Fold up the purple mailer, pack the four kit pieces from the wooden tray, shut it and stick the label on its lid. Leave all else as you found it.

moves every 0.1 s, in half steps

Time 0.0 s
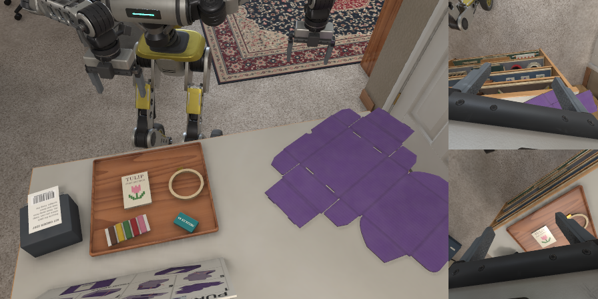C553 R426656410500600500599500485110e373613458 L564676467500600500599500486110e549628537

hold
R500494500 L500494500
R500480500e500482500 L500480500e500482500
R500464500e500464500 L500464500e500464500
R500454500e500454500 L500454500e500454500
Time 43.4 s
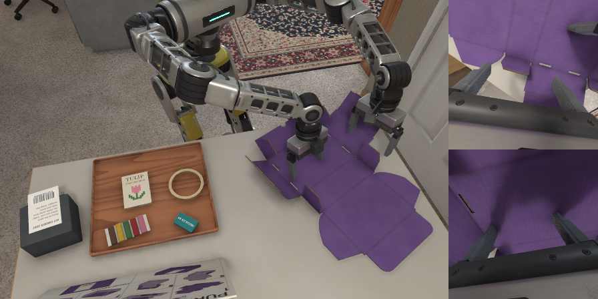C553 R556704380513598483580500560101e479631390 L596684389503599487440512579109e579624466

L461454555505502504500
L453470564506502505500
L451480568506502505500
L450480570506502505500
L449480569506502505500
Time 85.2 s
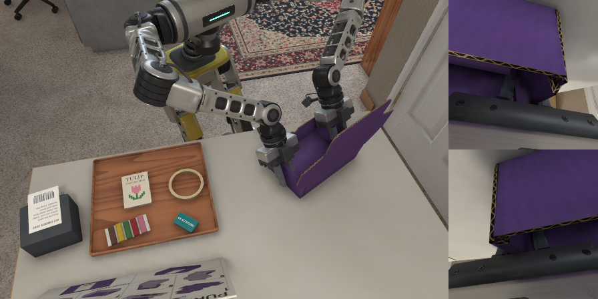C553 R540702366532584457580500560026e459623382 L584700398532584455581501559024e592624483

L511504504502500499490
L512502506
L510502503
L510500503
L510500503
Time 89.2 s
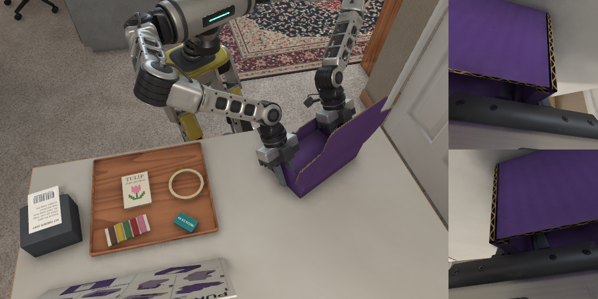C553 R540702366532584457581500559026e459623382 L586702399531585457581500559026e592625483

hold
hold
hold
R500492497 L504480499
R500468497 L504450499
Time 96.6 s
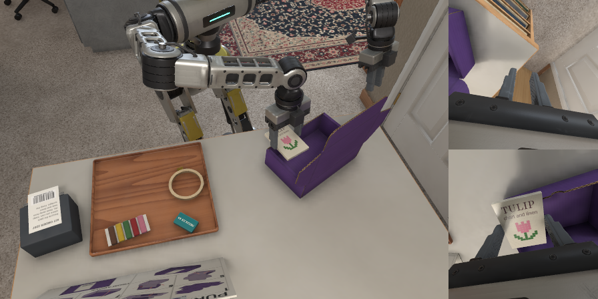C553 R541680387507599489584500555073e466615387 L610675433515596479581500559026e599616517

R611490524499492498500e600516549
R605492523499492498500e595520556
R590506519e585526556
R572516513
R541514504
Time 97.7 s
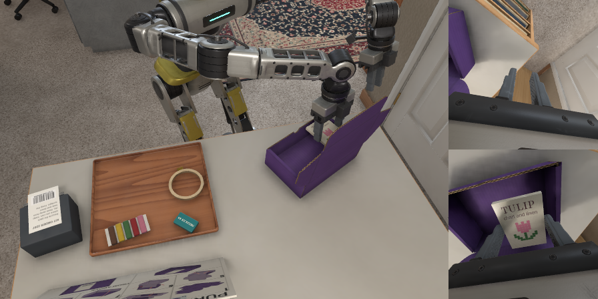C553 R568681394508599489581500559073e492623402 L610675433515596479581500559026e599616517

R500500497
hold
hold
R499526498
R500554497
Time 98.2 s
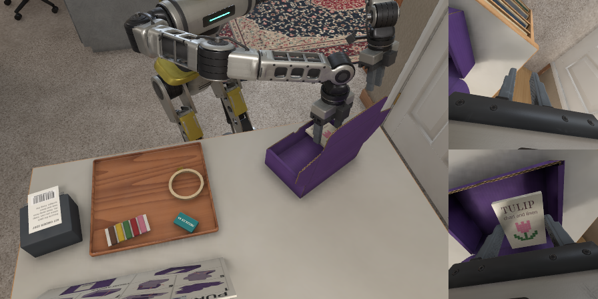C553 R568685393508599489581500559073e492624402 L609675433515596478581500559026e599616517

R502564499
R500560500
R501554502
R500550500
R500542500
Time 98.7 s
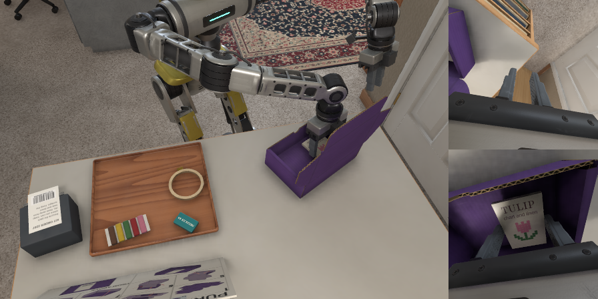C553 R568700393508599489581500559073e493632402 L610675433515596478581500559026e599616517

R500534500
R500520500
R500506500500500500515
hold
hold
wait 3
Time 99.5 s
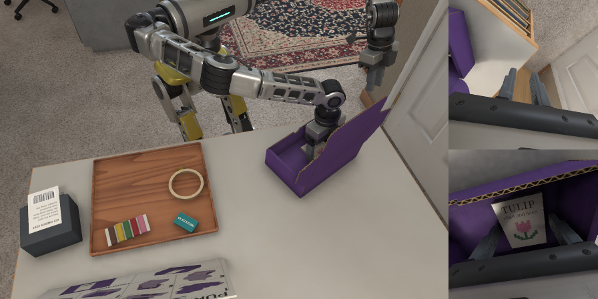C553 R568703393508599489581500559088e493634402 L610675433515596478581500559026e599616517

R500494500
R500462500
R500428500
R500408500
R492412496500502500500
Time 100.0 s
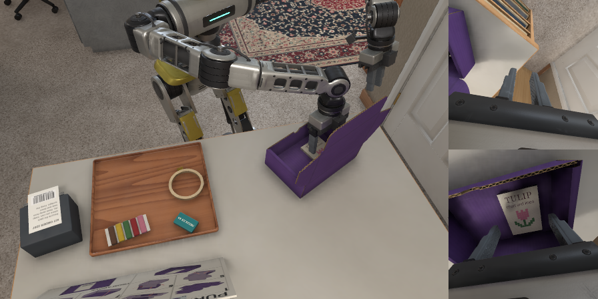C553 R568691393508599489581500559088e492628402 L610675433515596478581500559026e599616517

R452436476503520500500
R409460459506540501484e419452443
R386472449506548501500
R383474448506550501500
R384474447504550502500
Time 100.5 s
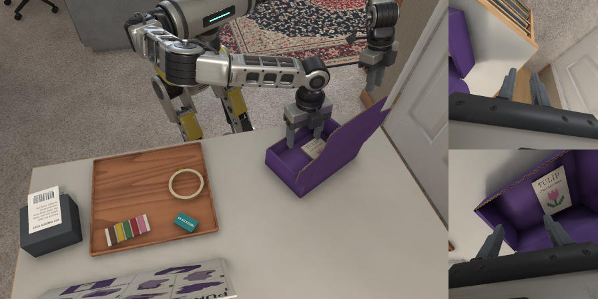C553 R546678383505599490595498530072e472616389 L610675433515596478581500559026e599616517

R384474447504550502500
R383474448504550502500
R383476448504552502500e399480483
R383480448502552503500
R383484448502550503500
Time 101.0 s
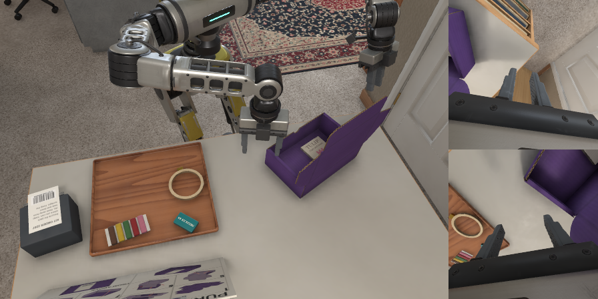C553 R516671369500600491599499484072e444611383 L610675433515596478581500559026e599616517

R382494447501550504500
R382506447500550503500
R383516448500550503500e413512508
R386522449500548503500
R387524448498548504500
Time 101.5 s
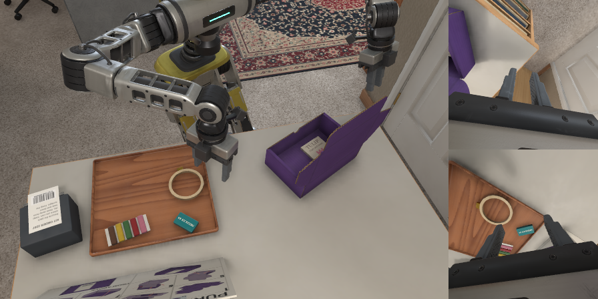C553 R484673355494600493581500442072e420614384 L609675433515596478581500559026e599616517

R386528449498550504500
R386526449498550504500
R387526450497548502500
R391526450495544504500
R396530453496540505500
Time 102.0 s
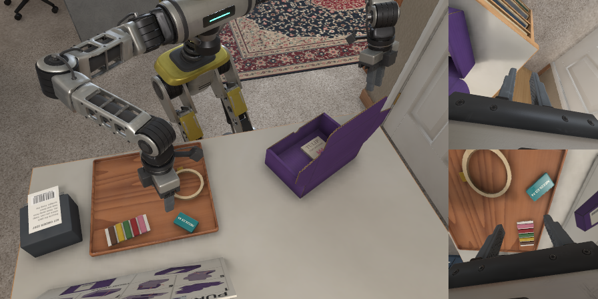C553 R454680342489599494548500412072e403623388 L609675433515596478581500559026e599616517

R417544463498524504500
R439554473498508501500
R469538486
R491512494
R500500500
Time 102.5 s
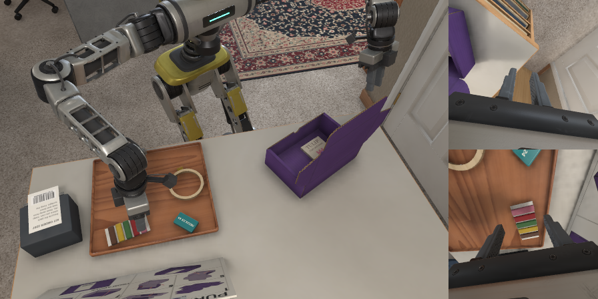C553 R440689335487599495538500408072e398628390 L610675433515596478581500559026e599616517

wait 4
R501500502
hold
hold
hold
R497522500
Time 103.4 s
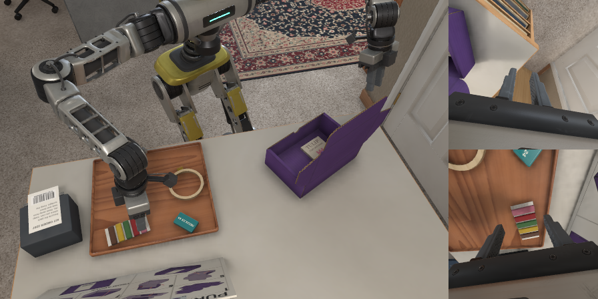C553 R441690336487599494538500408072e398628390 L610675433515596478581500559026e599616517

R493542498500498500500
R492550496e497520500
R495544496e499520498
R496538498
R497530500
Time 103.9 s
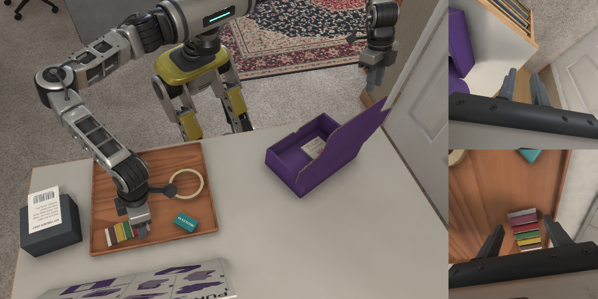C553 R439701335487599495539500408072e398632390 L610675433515596478581500559026e599616517

R499518498
R500506500500500500460
R500500500500500500460
R500500500500500500460
R500500500500500500490
R500500500500500500490
R500500500500500500490
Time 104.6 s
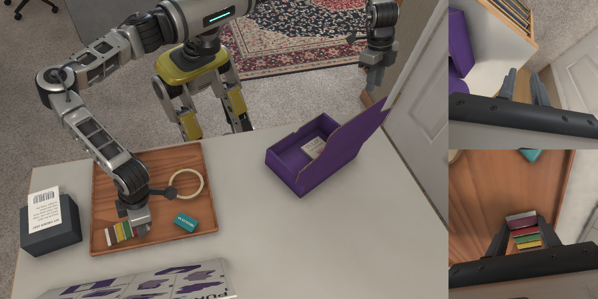C553 R439703335487599495539500408051e398632390 L610675433515596479581500559026e599616517

R504492502500498500500
R520456510502492499500
R540422520502484499500
R571428534503468498500
R595454546503452498500
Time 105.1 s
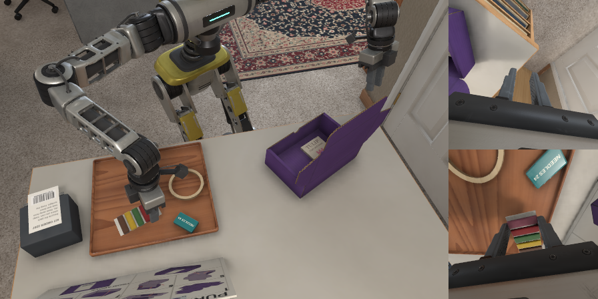C553 R450690340490599494555501416051e399629389 L609675433515596478581500559026e599616517

R607476552503442498500e543474480
R610484552505440496500
R611486554503440498500
R611488554503442498500
R611486554502442496500
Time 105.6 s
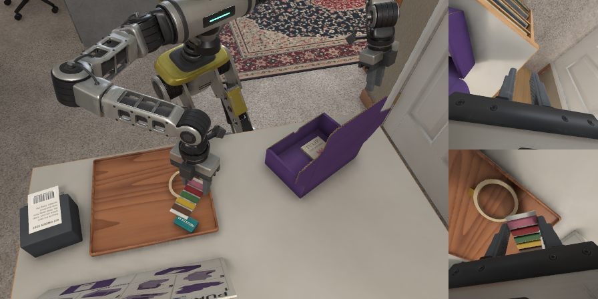C553 R480685355495600492591501458051e413624384 L610675433515596479581500559026e599616517

R610486552500440497500
R610486552500440497500e579480485
R611488554500442497500e583480490
R610486552498442497500
R608486553496442498500
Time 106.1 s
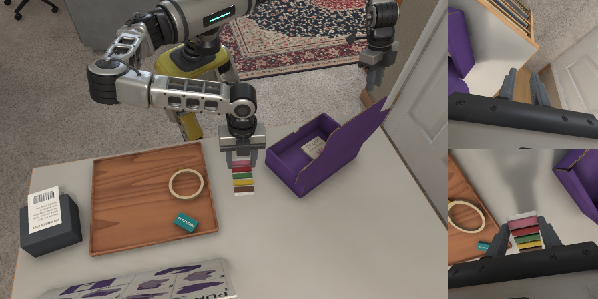C553 R509682369502600490599499512051e434619380 L610675433515596479581500559026e599616517

R610486552496442498500
R608486553496442498500
R606486550496444498500
R599490548496450498500e587494522
R586504540496468498500
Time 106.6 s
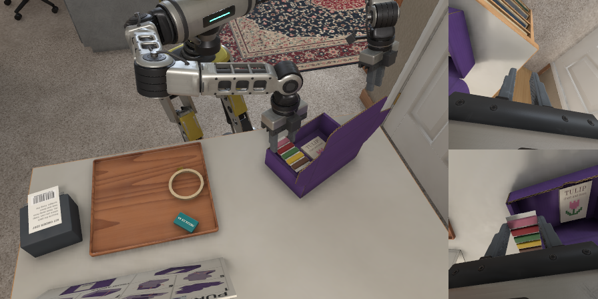C553 R537679382508599489582500558051e459618383 L610675433515596479581500559026e599616517

R568516534
R539516518
hold
R500500500
hold
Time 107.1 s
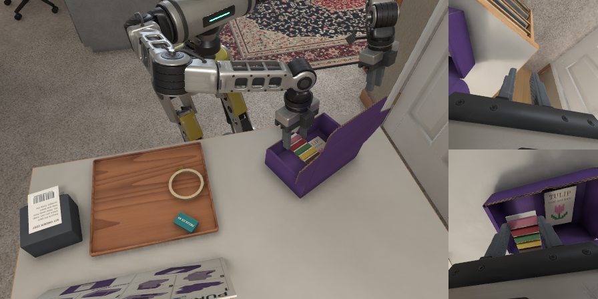C553 R544681386509599489580500559051e468620386 L609675433515596479581500559026e599616517

R500504500
R499526498
R498550497
R499562498
R500560500
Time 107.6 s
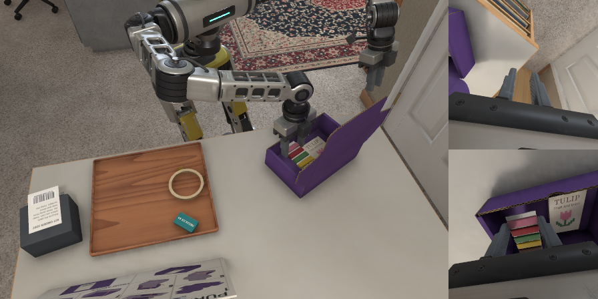C553 R544692386508599489581500559051e468624385 L610675433515596479581500559026e599616517

R501554502
R500550500
R500544500
R500534500
R500520500
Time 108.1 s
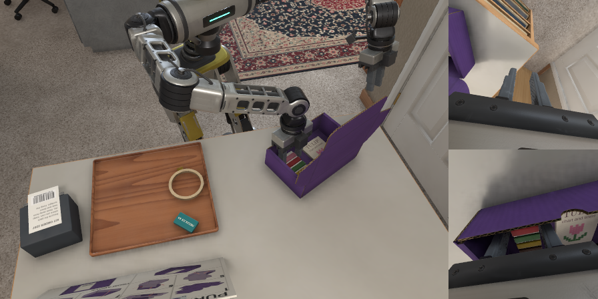C553 R544703386508599489580500559051e470630385 L610675433515596478581500559026e599616517

R499508498500500500515
hold
hold
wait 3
R500492500
R500460500
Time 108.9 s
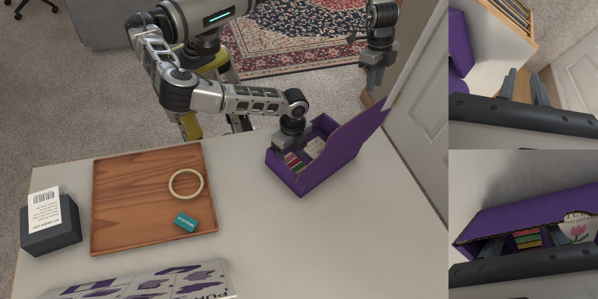C553 R544703386508599489581500559066e470631385 L610675433515596479581500559026e599616517

R500426500
R500410500
R492414496500504500500
R455446471501522502500e458464491
R415480444504540502466e426480478
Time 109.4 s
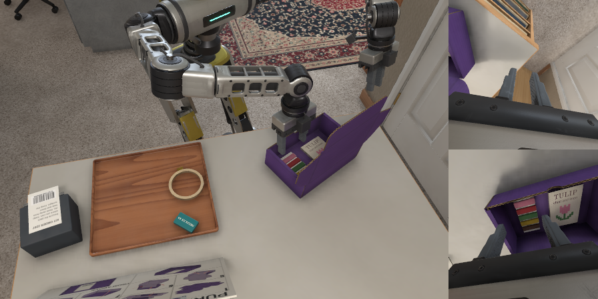C553 R540684383508599488584500554066e464621385 L610675433515596478581500559026e599616517

R394498430504550502500e409490476
R391502430503550500500
R392500431501550502500
R392500431501552502500
R392500431500552503500
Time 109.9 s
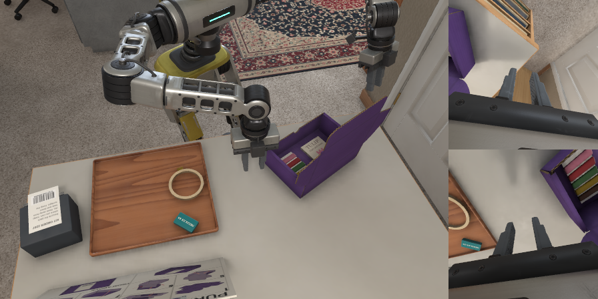C553 R512683364502599489600499510032e439620380 L610675433515596478581500559026e599616517

R391498430500550503500
R394498430498550501500e428502507
R395500432498550501500
R398502435498548501500
R402506437498546501500
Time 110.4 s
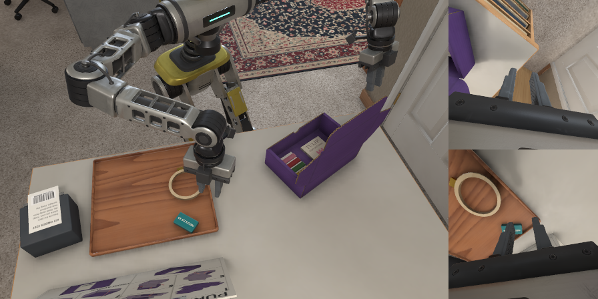C553 R483683346496599488593500464032e420622382 L610675433515596478581500559026e599616517

R420524448497532502500
R443540461498518501500
R470532477
hold
R500500500498500501500
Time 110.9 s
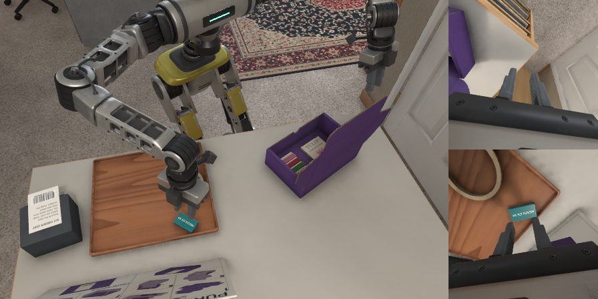C553 R470689337493599489586500449032e414626383 L610675433515596478581500559026e599616517

hold
hold
R500524497500498500500
R499548496
R499556496500498500500e505514496
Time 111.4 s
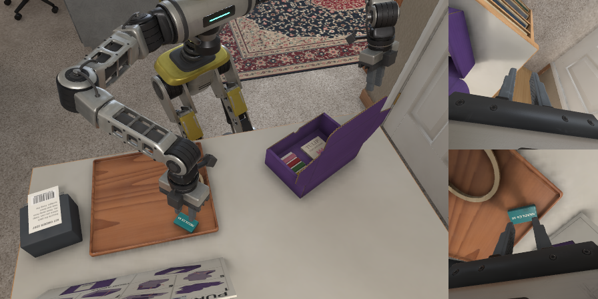C553 R470694337493599488586500450032e414628382 L610675433515596478581500559026e599616517

R499548498e509508496
R499534498500498500500
R499520498
R494510502
R486510505
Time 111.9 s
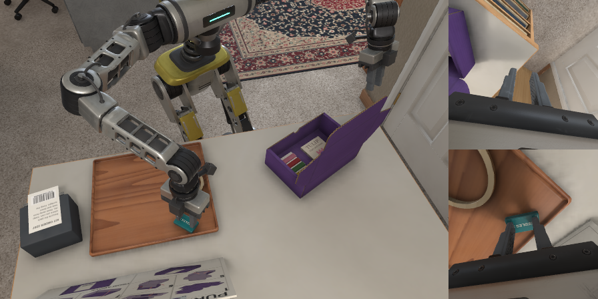C553 R470701336493599488587500451032e415629382 L610675433515596478581500559026e599616517

R482510509
R482510509
R482510509
R482510509
R486504508
